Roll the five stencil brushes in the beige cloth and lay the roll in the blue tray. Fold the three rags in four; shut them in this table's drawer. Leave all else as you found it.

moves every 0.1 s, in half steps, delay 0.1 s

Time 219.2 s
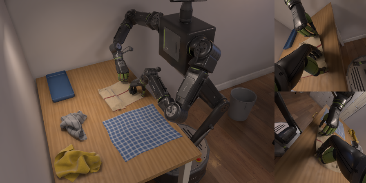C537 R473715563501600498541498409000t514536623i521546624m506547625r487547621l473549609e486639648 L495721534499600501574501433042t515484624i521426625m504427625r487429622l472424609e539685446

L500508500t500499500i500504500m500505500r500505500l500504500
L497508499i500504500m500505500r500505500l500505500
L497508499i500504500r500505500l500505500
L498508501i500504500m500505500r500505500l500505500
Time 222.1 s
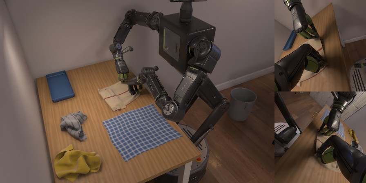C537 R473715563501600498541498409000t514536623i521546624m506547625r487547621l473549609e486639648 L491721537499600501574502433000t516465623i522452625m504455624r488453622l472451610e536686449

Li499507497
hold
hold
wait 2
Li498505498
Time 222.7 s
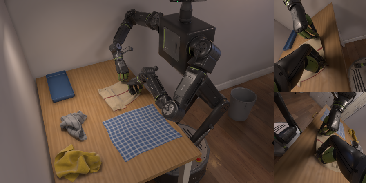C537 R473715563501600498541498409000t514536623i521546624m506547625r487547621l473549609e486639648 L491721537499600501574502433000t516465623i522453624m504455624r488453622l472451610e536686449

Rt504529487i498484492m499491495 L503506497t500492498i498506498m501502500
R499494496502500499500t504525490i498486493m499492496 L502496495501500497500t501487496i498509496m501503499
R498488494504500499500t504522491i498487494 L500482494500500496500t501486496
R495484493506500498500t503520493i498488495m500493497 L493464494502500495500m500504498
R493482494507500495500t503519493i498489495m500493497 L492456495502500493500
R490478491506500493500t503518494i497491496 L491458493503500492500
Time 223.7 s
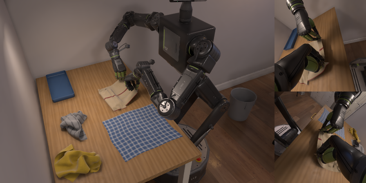C537 R469709560507600504541501409000t513536624i520546624m504547626r487547621l473549609e482640645 L488709535507600504574498433000t516464623i521451625m504455625r488453622l472451610e530680447

R482468486504500494500 L478466483504500494500
R481470484504502494500 L476470483504502494500
R481472484504502494500 L476472483504500494500
R481476484504500494500t504516494 L476474482504500494500
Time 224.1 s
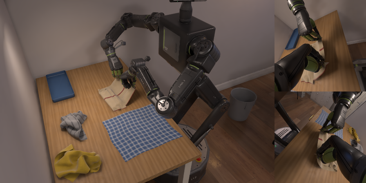C537 R465703558511599507541502409000t513536624i520546624m504547626r487547621l473549609e478642642 L483703532512599507574496433000t516464623i521451625m504455625r488453622l472451610e527676446

R479480485504500494500 L478478481504500494500
R476482483504500494500 L475478480504500494500
R478482481504500494500 L473478480504500494500
R475482480504500494500 L470480479504500494500
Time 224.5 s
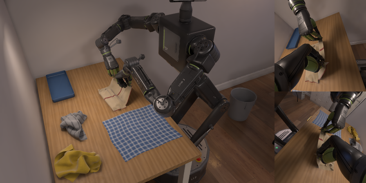C537 R460698555516598510541503409000t513536624i520546624m504547626r487547621l473549609e474643637 L477698528517598510574494433000t516464623i521451625m504455625r488453622l472451610e525672444

R473484480504500494500 L470480479504500494500
R472486479502500495500 L470482479504500494500
R473488480502500495500 L470482477504500494500
R473488480504500494500e475500465 L470484477504500494500
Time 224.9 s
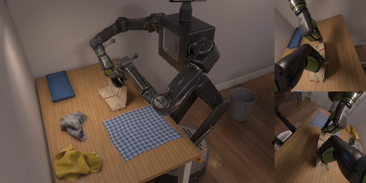C537 R454695550521597513541503409000t513536624i520546624m504547626r487547621l473549609e469645630 L470694524522597513574493433000t516464623i521451625m504455625r488453622l472451610e523669444

R472490479504500494500e475496465 L470488477502500495500
R472492479505500496500e477500462 L470492479503502497500
R476494482505500496500 L470494479505500496500
R476498482502500495500 L471498481504500494500
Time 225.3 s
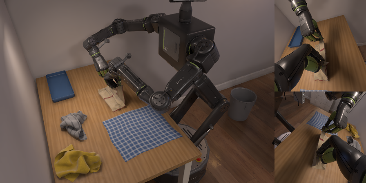C537 R448694546525596515541504409000t513536624i520546624m504547626r487547621l473549609e464645622 L463692519526596515573491432000t516464623i521451625m504455625r488453622l472451610e520666444

R474504482502500495500 L473504480504500494500
R474508482502500495500 L473510480504500494500
R476512482504500494500 L473514480502500495500
R476516483505500496500 L471518481503500497500
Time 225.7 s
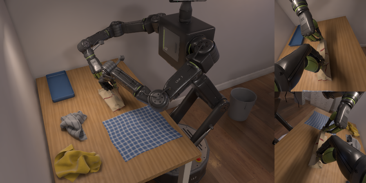C537 R442695543529594517541504409000t513536624i520546624m504547626r487547621l473549609e460647615 L457693515530594518573490432000t516464623i521451625m504455625r488453622l472451610e518665446

R476518483503500497500 L471522481505500496500
R476520483502500495500 L474524482504500494500
R476520483502500495500 L476526483502500495500
R479520485503500497500 L476526483503500497500
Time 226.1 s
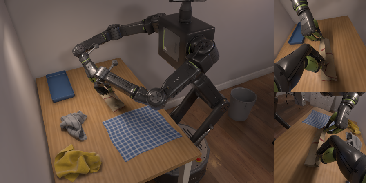C537 R436699539534592520541504409000t513536624i520546624m504547626r487547621l473549609e457649603 L450699511534592520572488432000t516464623i521451625m504455625r488453622l472451610e515664450

R480522486503500497500 L476526483503500497500
R480524486503500497500 L476526483503500497500
R480524486503500497500 L477528485503500497500
R478528487503500497500 L477532485503500497500
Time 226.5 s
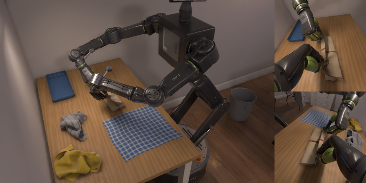C537 R431705536537590522541505409000t513536624i520546624m504547626r487547621l473549609e456651593 L444705507537590522571487431000t516464623i521451625m504455625r488453622l472451610e513664455

R478530487503500497500 L477534485503500497500
R482530488 L478536487e476478533
R485528489502500499500 L481534490501500497500e475472535
R488524492502500499500 L486526491e475474535
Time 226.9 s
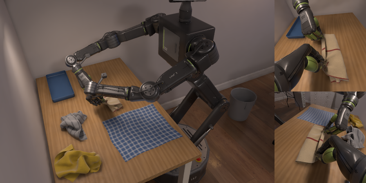C537 R426712533539589523541505409000t513536624i520546624m504547626r487547621l473549609e456652580 L439713504540589524571486431000t516464623i521451625m504455625r488453622l472451610e508660462

R493518494502498499500 L491518493502500499500e481480533
L496508495e488486524
hold
L504498500
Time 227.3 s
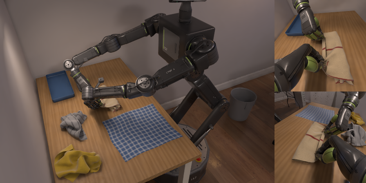C537 R424715532540589524542506409000t513536624i520546624m504547626r487547621l473549609e456652571 L436717503541588524571486431000t516464623i521451625m504455625r488453622l472451610e506657466

R506498500
hold
hold
hold
